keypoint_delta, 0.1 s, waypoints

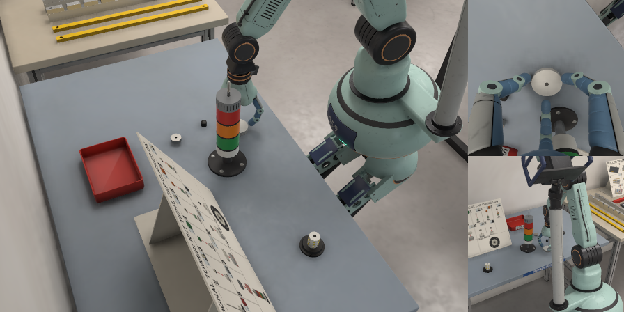R 31 903 946, 0 100 0, 54 0 -84, 57, tips 0 -36 146, 32 19 146, -31 18 146. Base. Camera 1712, 2 74 67, 100 -2 0

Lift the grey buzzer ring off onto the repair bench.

R487413485496501506506500491t500495500i504502500m496502500 B500500500
